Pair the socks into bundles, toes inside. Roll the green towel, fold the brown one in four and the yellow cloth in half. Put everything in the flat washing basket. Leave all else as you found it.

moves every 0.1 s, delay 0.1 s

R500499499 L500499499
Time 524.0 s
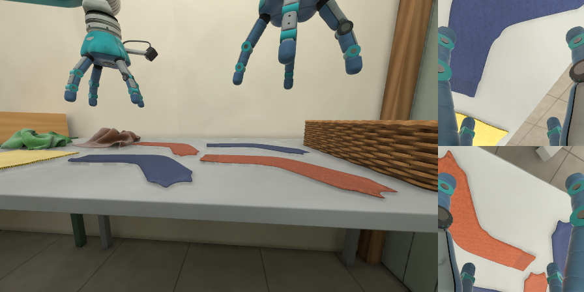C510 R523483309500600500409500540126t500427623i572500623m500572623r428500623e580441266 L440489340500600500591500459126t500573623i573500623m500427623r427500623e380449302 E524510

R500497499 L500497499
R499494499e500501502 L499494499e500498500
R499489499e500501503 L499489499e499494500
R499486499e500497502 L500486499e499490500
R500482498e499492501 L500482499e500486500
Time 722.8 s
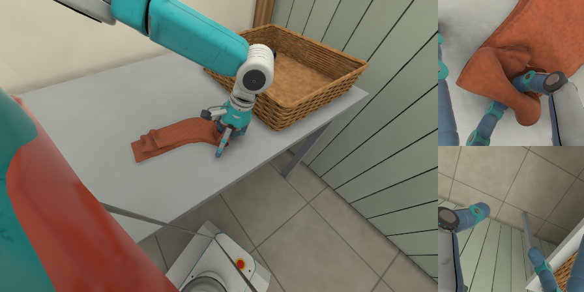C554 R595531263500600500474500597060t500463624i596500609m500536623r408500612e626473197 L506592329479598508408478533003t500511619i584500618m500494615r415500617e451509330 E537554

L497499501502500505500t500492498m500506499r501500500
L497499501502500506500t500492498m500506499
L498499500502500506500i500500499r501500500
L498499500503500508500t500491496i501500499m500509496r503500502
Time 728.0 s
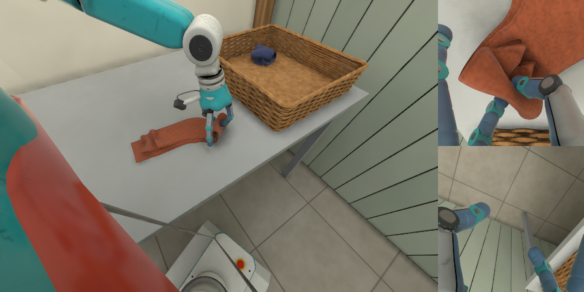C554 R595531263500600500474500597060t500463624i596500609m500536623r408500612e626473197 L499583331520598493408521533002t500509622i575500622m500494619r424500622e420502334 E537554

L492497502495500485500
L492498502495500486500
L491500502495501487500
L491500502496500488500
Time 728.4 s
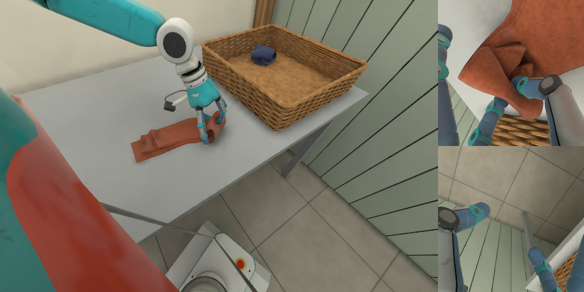C554 R595531263500600500474500597060t500463624i596500609m500536623r408500612e626473197 L496582332540591485415542531002t500509621i575500622m500494620r424500622e410501331 E537554

L491500502496500488500m500526479
L491500502495500488500
L491501503495500488500
L491501502496500488500m500526478
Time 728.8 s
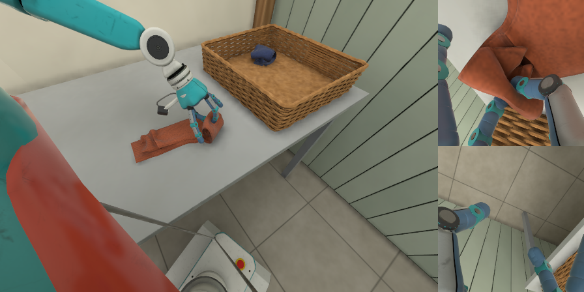C554 R595531263500600500474500597060t500463624i596500609m500536623r408500612e626473197 L493582333555581480424559527002t500509621i575500622m500493620r424500622e403502328 E537554

L491501502496500488500
L492502502497500490500
L492503501498501492500
L492505501498501494500
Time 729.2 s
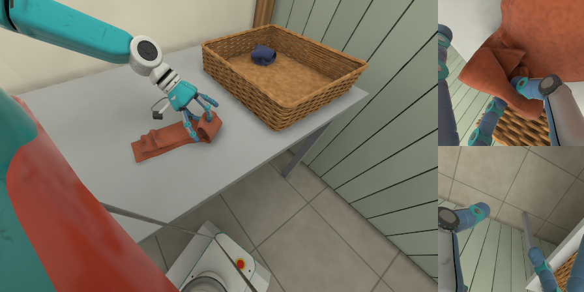C554 R595531263500600500474500597060t500463624i596500609m500536623r408500612e626473197 L490583334566571476433570524002t500509621i575500622m500493620r424500622e399506323 E537554

L492506502498500494500
L492507502498500494500
L492507501498500495500
L495504500499500497500
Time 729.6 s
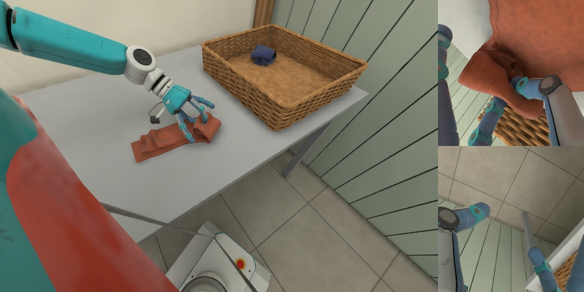C554 R595531263500600500474500597060t500463624i596500609m500536623r408500612e626473197 L487586336572564474440577522002t500509621i575500622m500493620r424500622e397511317 E537554

L499501500
hold
hold
Lt500481486m500525480
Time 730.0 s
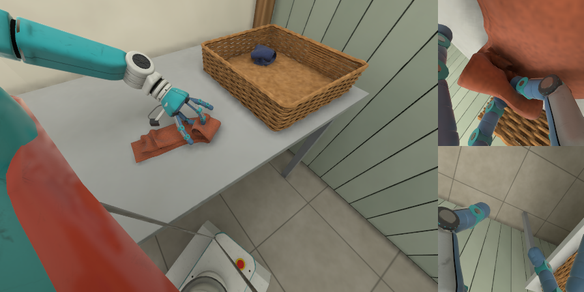C554 R595531263500600500474500597060t500463624i596500609m500536623r408500612e626473197 L486587336574562474442579521002t500509621i575500622m500493620r424500622e397513315 E537554

L500498499t500482488m500523482
L501497499t500487492i505500498m500517488r495500498
L501497499t500499498i512500494m500502498r486500492
L501497499t500507502i516500491m500492503r485500491
L500497499t500508502m500490503r484500489
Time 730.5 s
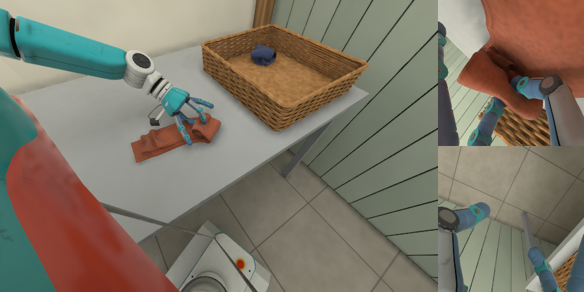C554 R595531263500600500474500597060t500463624i596500609m500536623r408500612e626473197 L486587336574562474442579521005t500510621i583500618m500492620r416500618e397513316 E537554

L500496500t500511502i509500493m500486503r490500493
L499496500t500506501i506500495m500492501
L497496501t500505500i505500496m500495500r498500498
L493496502500500501500t500503500m500497500
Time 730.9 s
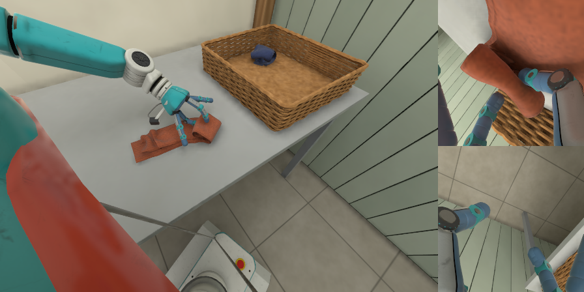C554 R595531263500600500474500597060t500463624i596500609m500536623r408500612e626473197 L486586336574562474442579521028t500521623i595500609m500480623r404500609e396512316 E537554

L490495503
L488494503500500502500t500503500m500496500e493490503
L489493503m500497500e494490504
L493492503501500502500t500503500m500497500
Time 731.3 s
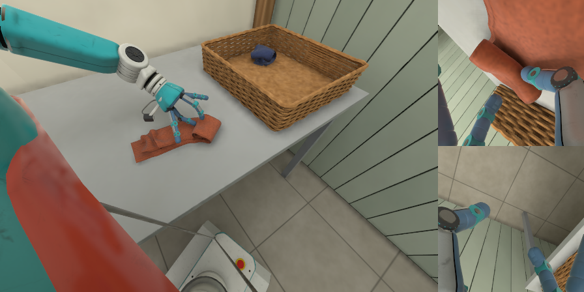C554 R595531263500600500474500597060t500463624i596500609m500536623r408500612e626473197 L481583337572564474440577522035t500524623i596500609m500476623r404500609e394509317 E537554

L496492501502500504500t500503500m500497500
L499490500503500507500t500503500m500496500
L500488500503500508500t500503500
L501486500503500508500t500503500m500497500
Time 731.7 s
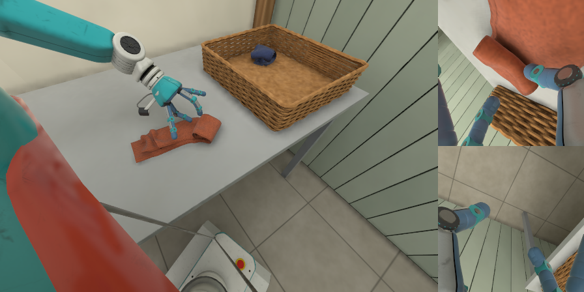C554 R595531263500600500474500597060t500463624i596500609m500536623r408500612e626473197 L481581338568570476435572524041t500527623i596500609m500473623r404500608e393504319 E537554

L501484500503500508500t500503500m500497500
L500483500503500508500t500503500m500497500
L501482499503500508500t500503500m500496500
L501482499503500507500
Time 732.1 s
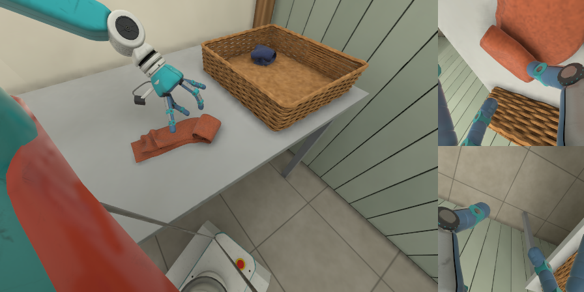C554 R595531263500600500474500597060t500463624i596500609m500536623r408500612e626473197 L480575338558578479426562527048t500531623i596500609m500470623r404500608e393495325 E537554

L501488500502500505500
L500495500
L499498499500500500500
hold
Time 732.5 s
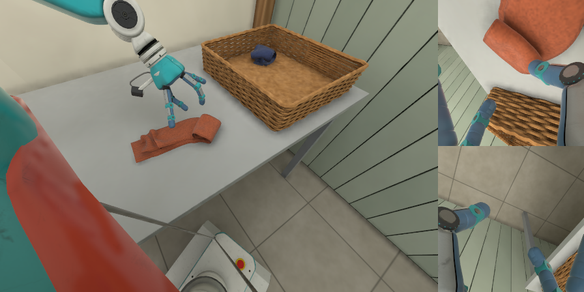C554 R595531263500600500474500597060t500463624i596500609m500536623r408500612e626473197 L481571338554582481423557528052t500532623i596500609m500467623r404500608e393489328 E537554

L501499499500500501500t500501500
L508499497502499507500e513496510
L515500495504499514500
L517500495505498517500
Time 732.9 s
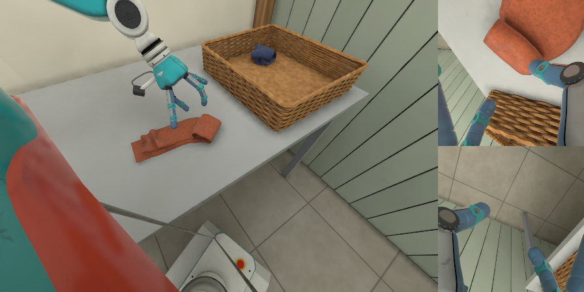C554 R595531263500600500474500597060t500463624i596500609m500536623r408500612e626473197 L484571337545588484417548529053t500533623i596500609m500467623r404500608e398488331 E537554

L516501495506497518500
L514503495506497518500
L514504495506498517500t500501500m500499500
L513504496506498517500
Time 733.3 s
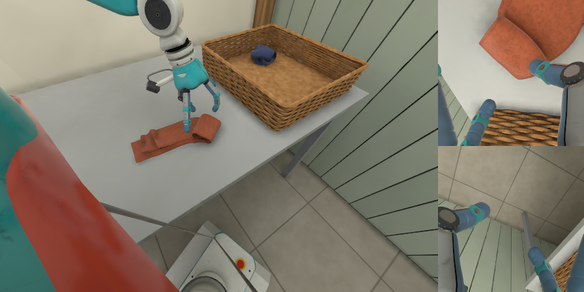C554 R595531263500600500474500597060t500463624i596500609m500536623r408500612e626473197 L490573335521597493407522529053t500533623i596500609m500467623r404500608e412492336 E537554

L511505496505497518500
L509506497505497518500m500499500
L507506497506498517500t500501500
L506506497506498517500
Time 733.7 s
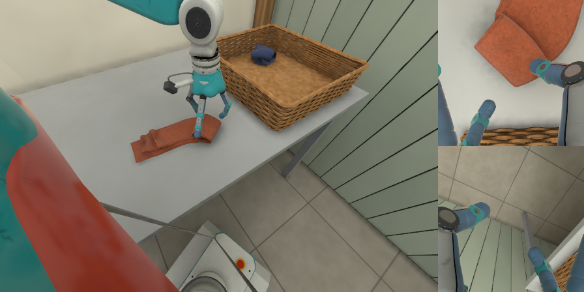C554 R595531263500600500474500597060t500463624i596500609m500536623r408500612e626473197 L493576334495600501404495526055t500534623i596500609m500466623r404500608e428497338 E537554

L504507498505498516500
L502508499503499510500
L500509499501500504500
L499511499
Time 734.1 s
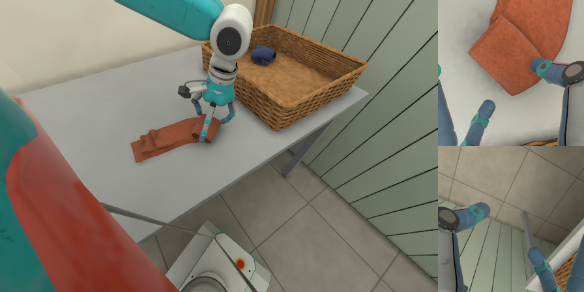C554 R595531263500600500474500597060t500463624i596500609m500536623r408500612e626473197 L494580334479598505405478524056t500535623i596500609m500466623r404500608e439500337 E537554

L498513499
L499514499
L499515500
L497516500
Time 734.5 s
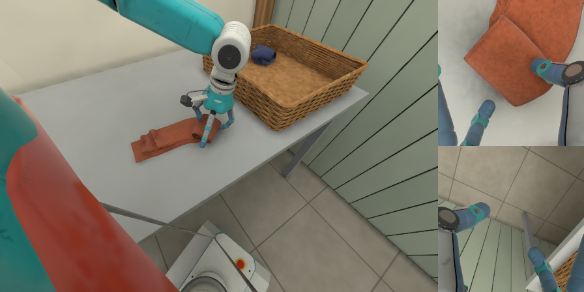C554 R595531263500600500474500597060t500463624i596500609m500536623r408500612e626473197 L494586334479598505405479524056t500535623i596500609m500466623r404500608e439502336 E537554

L496515500t500499500m500502500
L497509500501500500500t500495498i499500500m500507498r501500501
L497502500501500501500t500496500i501500499m500504500r499500500
L496500500500500502500t500496499i501500499m500505499r500500501
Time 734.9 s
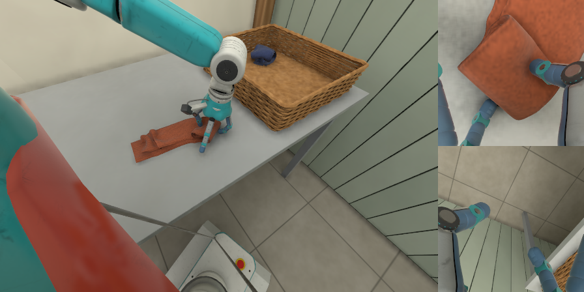C554 R595531263500600500474500597060t500463624i596500609m500536623r408500612e626473197 L493591334479598506405478523049t500532623i594500610m500470622r404500609e440505334 E537554

L497499500500500502500t500489497i500500499m500515495r503500503
L497499500501500502500t500479492i497500502m500528487r505500504
L498499500501500502500t500476489i495500504m500531483r505500504
L498499500501500502500t500483493i495500503m500521489r505500504
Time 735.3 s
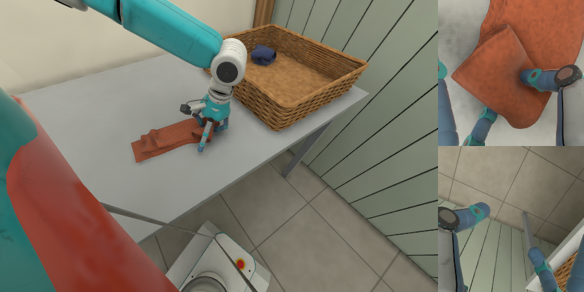C554 R595531263500600500474500597060t500463624i596500609m500536623r408500612e626473197 L491591334476597506406475523015t500517618i590500614m500489616r407500611e440505334 E537554

L497499500501500502500t500491497i497500502m500509498r505500504
L497499500500500502500t500493498i498500501m500505500r505500504
L497499500500500503500t500493498m500506500r506500504
L497499500501500503500t500493498m500505500
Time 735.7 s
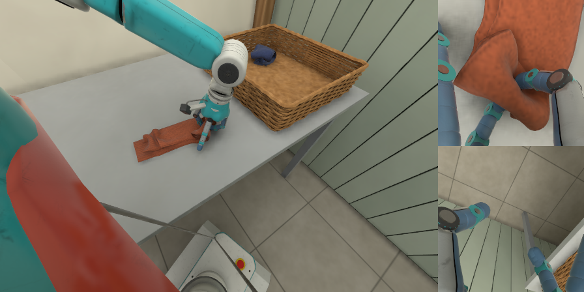C554 R595531263500600500474500597060t500463624i596500609m500536623r408500612e626473197 L490591334473596507407472523010t500515620i583500619m500492616r412500616e441506334 E537554

L497499500501500504500t500493498i504500498m500503501r502500501
L497499501501500504500t500494498m500500502r497500498
L498499501501500504500t500499501i514500489m500492504r488500491
L498500500502500505500t500496500i511500491m500498502r491500493
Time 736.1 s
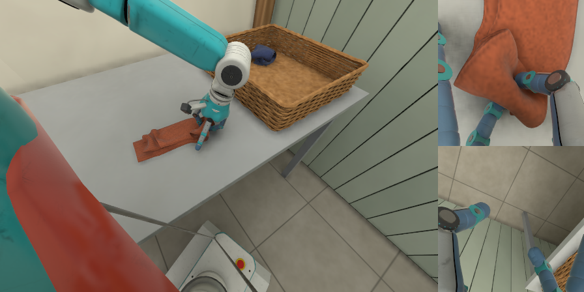C554 R595531263500600500474500597060t500463624i596500609m500536623r408500612e626473197 L489591335467594508409466523012t500515622i587500616m500489620r412500615e444506334 E537554

L497500500502500506500t500492497i504500497m500505498r498500498
L497500500502500507500t500487493i495500503m500516491r503500502
L497500500502499509500t500481488i495500504m500524484r505500504
L498499499503500511500t500479486i495500504m500526481r506500504
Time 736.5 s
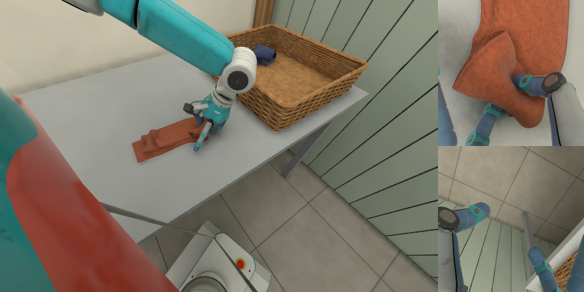C554 R595531263500600500474500597060t500463624i596500609m500536623r408500612e626473197 L488592335456589511413455521008t500512622i589500614m500490619r410500614e449507332 E537554

L498499500503500511500t500479485i494500504r506500504
L499499500502500507500t500478485r506500504
Li495500503r506500503
Li495500503r506500503
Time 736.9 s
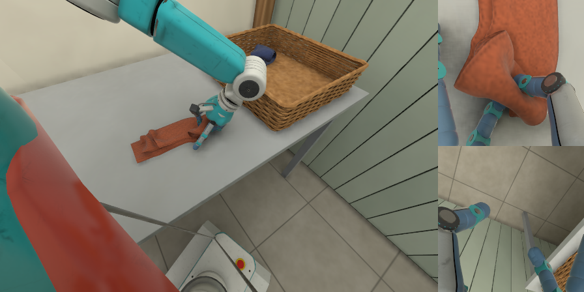C554 R595531263500600500474500597060t500463624i596500609m500536623r408500612e626473197 L487592335447584513419445520007t500512622i583500618m500491619r417500618e454508330 E537554

Li495500503r505500503
Lr505500502
hold
hold
hold
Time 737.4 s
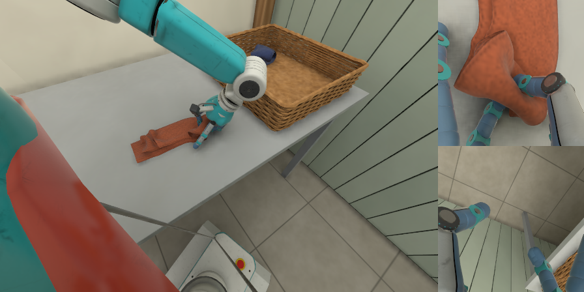C554 R595531263500600500474500597060t500463624i596500609m500536623r408500612e626473197 L487592335447584513418446520007t500512622i578500621m500491619r425500622e454508330 E537554

hold
L498496500499498494500e489493507
L497492500498496487500
L497490501497495484500
L497490501497496484500
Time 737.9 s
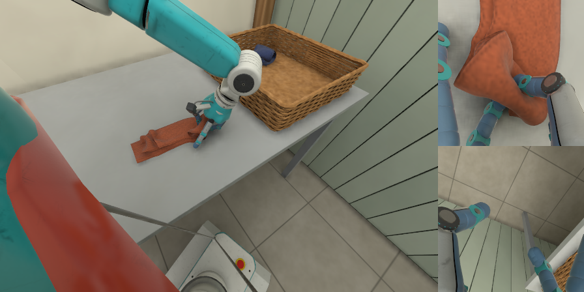C554 R595531263500600500474500597060t500463624i596500609m500536623r408500612e626473197 L487590335455589511413454518007t500512622i578500621m500491619r425500622e449506333 E537554

L497490500497496485500
L496490500497495485500m500525481
L496492501497495484500
L496492501498495484500
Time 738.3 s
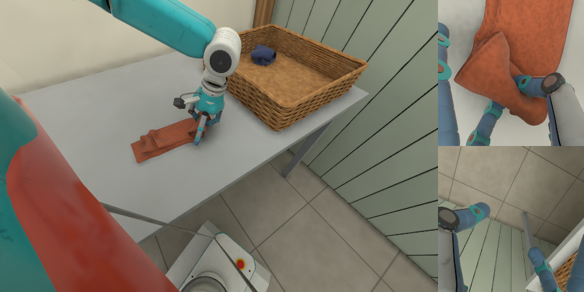C554 R595531263500600500474500597060t500463624i596500609m500536623r408500612e626473197 L486587335476597504404475514007t500511622i578500621m500491619r425500622e435502336 E537554

L495492500499495485500
L494493500499494485500
L493493501500493485500
L491493500500492485500
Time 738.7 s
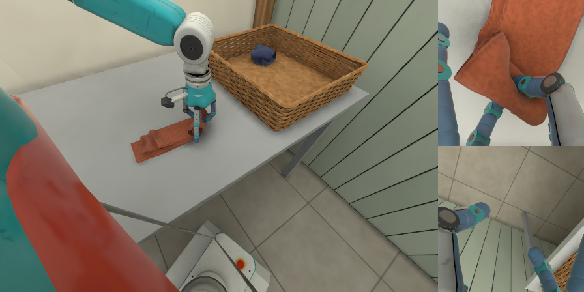C554 R595531263500600500474500597060t500463624i596500609m500536623r408500612e626473197 L485584336499600501400498506007t500511621i578500621m500490620r425500622e421499336 E537554

L490494499500492484500m500526480
L490495499500493484500
L490496499500493485500
L491497498500493485500
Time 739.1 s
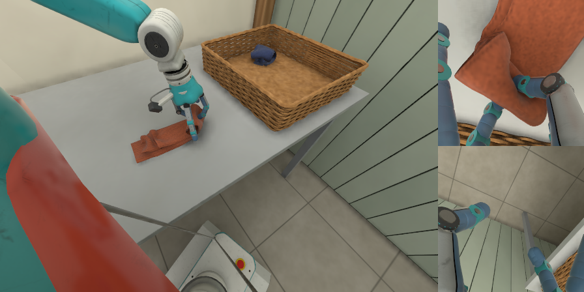C554 R595531263500600500474500597060t500463624i596500609m500536623r408500612e626473197 L482581336524597503403524493007t500511621i578500621m500490620r425500622e403496331 E537554

L491499498502492486500
L490499498503492487500m500527479
L490499497503492487500
L490500496503492487500
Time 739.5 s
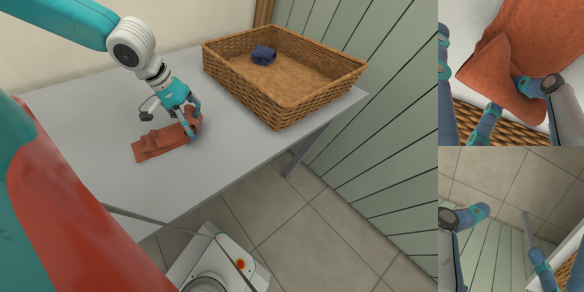C554 R595531263500600500474500597060t500463624i596500609m500536623r408500612e626473197 L479581336540591508410541485007t500510621i578500621m500490620r425500622e395495326 E537554

L489500496503492487500
L490500496503492487500
L490500496503492487500
L490501496503492488500
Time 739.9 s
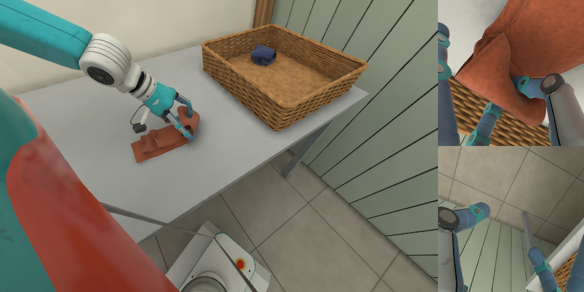C554 R595531263500600500474500597060t500463624i596500609m500536623r408500612e626473197 L475581335555581518422558477007t500510621i578500621m500490620r425500622e385498316 E537554

L489502496504493490500
L490503495504494492500
L490504494503494492500
L490506495503493492500
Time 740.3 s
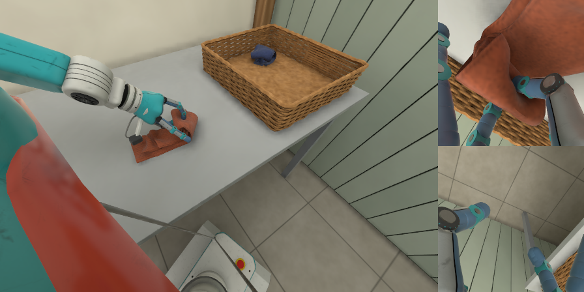C554 R595531263500600500474500597060t500463624i596500609m500536623r408500612e626473197 L471582333564571528434570472007t500510621i578500621m500490621r425500622e377505302 E537554

L490508495504493493500
L491507494503494494500
L493504496502496496500
hold
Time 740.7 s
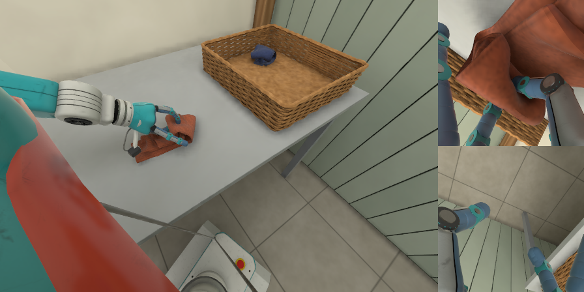C554 R595531263500600500474500597060t500463624i596500609m500536623r408500612e626473197 L466585331568562538446578470007t500510621i578500621m500489621r425500622e374513285 E537554

Lm500528478
hold
hold
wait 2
L501499500
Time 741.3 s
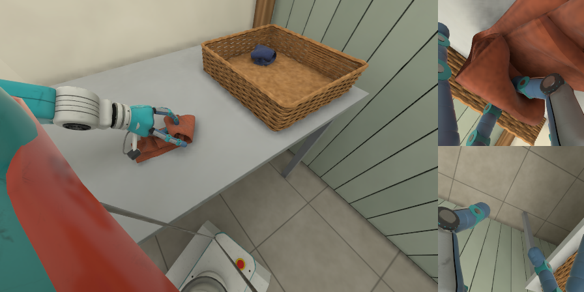C554 R595531263500600500474500597060t500463624i596500609m500536623r408500612e626473197 L466585331569562539446579470007t500510621i578500621m500489621r425500622e374513284 E537554

hold
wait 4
L500498500m500527479
L501498500t500482488m500524482
L502498500t500487492m500519488
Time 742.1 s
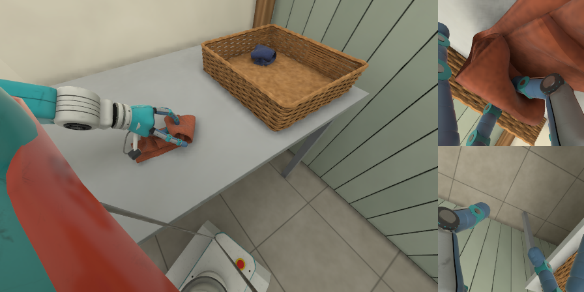C554 R595531263500600500474500597060t500463624i596500609m500536623r408500612e626473197 L466585332569562539446579470007t500510621i578500621m500489621r425500622e375513285 E537554

Lt500488494m500517490
L500498500t500493496i504500497m500512493r495500498
L500498500t500502500i510500494m500501499r487500493
L500497500t500510501i515500490m500492501r483500490
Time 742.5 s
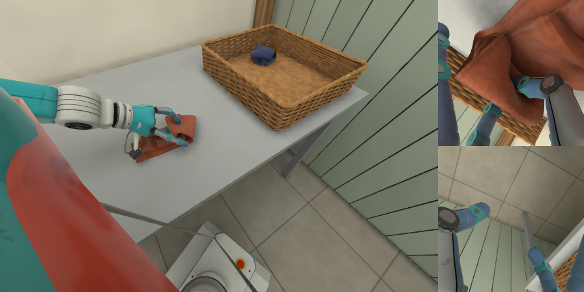C554 R595531263500600500474500597060t500463624i596500609m500536623r408500612e626473197 L467585332569562539446579470009t500511622i580500620m500488622r422500621e375513285 E537554

Lt500508502i513500490m500493502r486500491
L497497498t500510501i509500493m500489501r490500492
L494495496499500501500t500505501m500493501
L491493495t500504500i503500498m500494500
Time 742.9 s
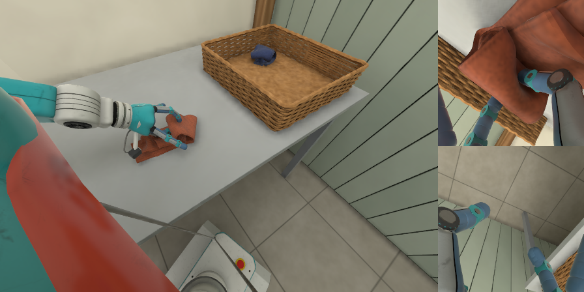C554 R595531263500600500474500597060t500463624i596500609m500536623r408500612e626473197 L466584331568562539446579470029t500522623i595500610m500480623r406500610e374512285 E537554

L490493495499500501500t500503500i501500499m500496500
L491492495499500502500
L493491496499500502500t500504500m500496500
L496490498498500504500i502500498m500497500
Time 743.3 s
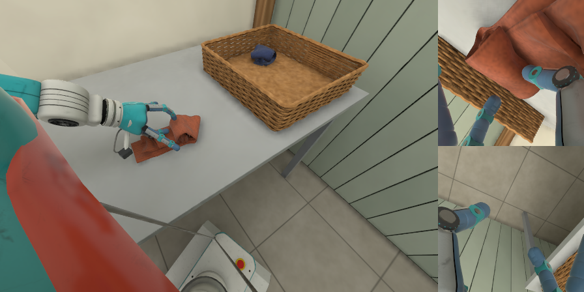C554 R595531263500600500474500597060t500463624i596500609m500536623r408500612e626473197 L463582329567564538444577469037t500525623i595500609m500475623r404500608e371509284 E537554

L499490500497500506500t500503500m500496500
L501489501496500508500t500502500
L501488500495500508500t500503500m500497500
L501487501495500508500i502500498
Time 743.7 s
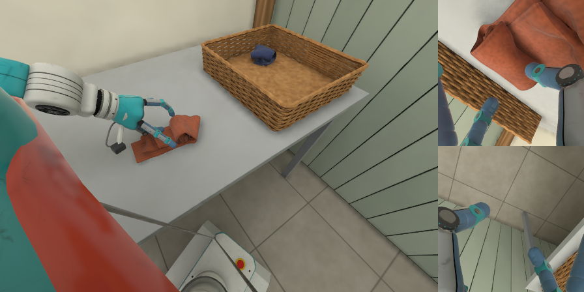C554 R595531263500600500474500597060t500463624i596500609m500536623r408500612e626473197 L462578329562571535438571465044t500528623i595500610m500471623r404500608e370503290 E537554

L501487501496500508500t500504500m500496500
L502486501496500508500m500497500
L502485501495500508500t500503500m500496500e508483526
L503484502495500508500t500502500
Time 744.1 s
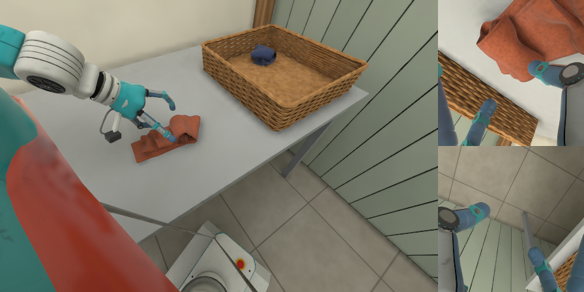C554 R595531263500600500474500597060t500463624i596500609m500536623r408500612e626473197 L462572329551581529429559460052t500533623i595500610m500468623r404500608e372495303 E537554

L503484502496500508500
L502490501
hold
hold
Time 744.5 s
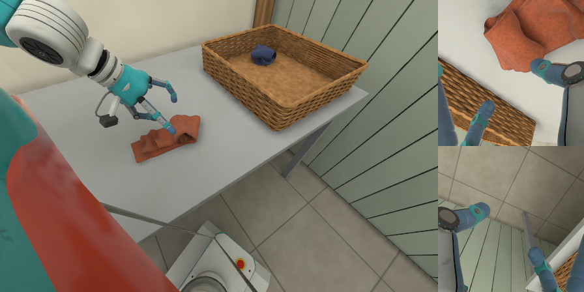C554 R595531263500600500474500597060t500463624i596500609m500536623r408500612e626473197 L463568330544586525425550458056t500534623i595500610m500465623r404500608e374491308 E537554

L508499504497501507500t500502500m500499500
L517501509494503513500t500503500m500498500
L521502511493503515500
L519503509493503516500t500502500m500497500
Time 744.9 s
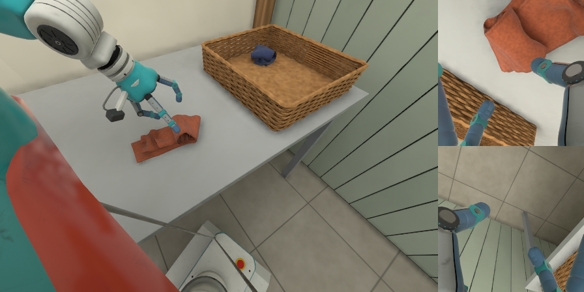C554 R595531263500600500474500597060t500463624i596500609m500536623r408500612e626473197 L466568331536591520419541458058t500536623i595500610m500465623r404500608e380494314 E537554

L517504507493503516500
L516505507492503515500t500502500m500497500
L514505507492503515500
L513506506493503516500t500503500m500497500
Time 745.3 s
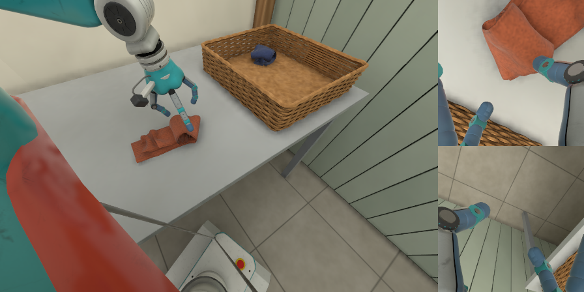C554 R595531263500600500474500597060t500463624i596500609m500536623r408500612e626473197 L474571335512599507410514459063t500538623i595500610m500462623r404500608e400502326 E537554

L511507505493504516500m500498500
L509507504493504515500t500503500m500498500
L506508503493503515500m500498500
L504509501494503514500t500501500
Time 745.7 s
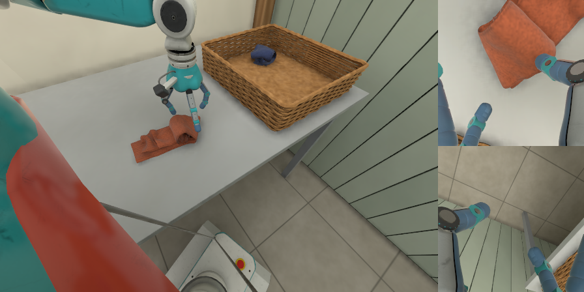C554 R595531263500600500474500597060t500463624i596500609m500536623r408500612e626473197 L478575337489599496408488464068t500541623i595500610m500460623r404500608e416506331 E537554

L502509500497502509500
L500510500
L498512499
L498513499
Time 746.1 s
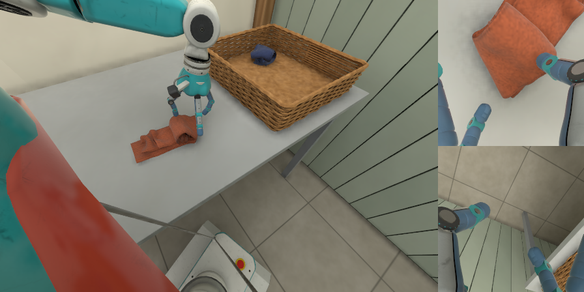C554 R595531263500600500474500597060t500463624i596500609m500536623r408500612e626473197 L479579338478597492409476467070t500542623i595500610m500458623r404500608e422508331 E537554

L499515499
L499516499500500500500
L498516499
L497515498t500499500i501500499m500501500
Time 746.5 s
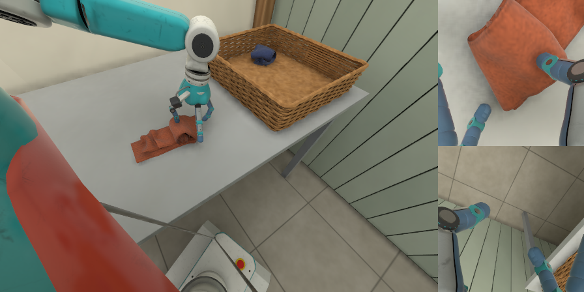C554 R595531263500600500474500597060t500463624i596500609m500536623r408500612e626473197 L478587337477597492409476467070t500542623i595500610m500458623r404500608e423511329 E537554

L497510498t500495499m500506499
L497503499500500501500t500497500m500503500
L496500499t500495499m500507499
L497500499499500501500t500488498i499500501m500516497r502500502
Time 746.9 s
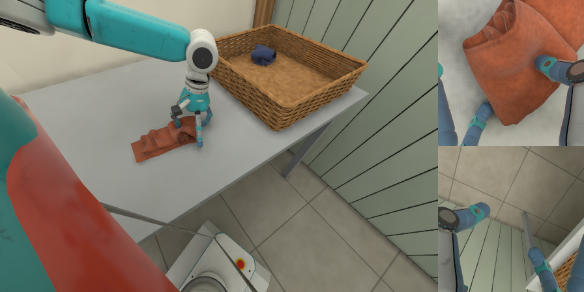C554 R595531263500600500474500597060t500463624i596500609m500536623r408500612e626473197 L477591337477597492409476467064t500539623i595500610m500462622r404500608e423512328 E537554

L497500499499500501500t500481495i497500503m500526492r503500503
L497499499500500501500t500476491i494500504m500532486r505500504
L497499498500500502500t500482494i494500505m500522491r505500504
L497499498t500491498m500509498r504500503
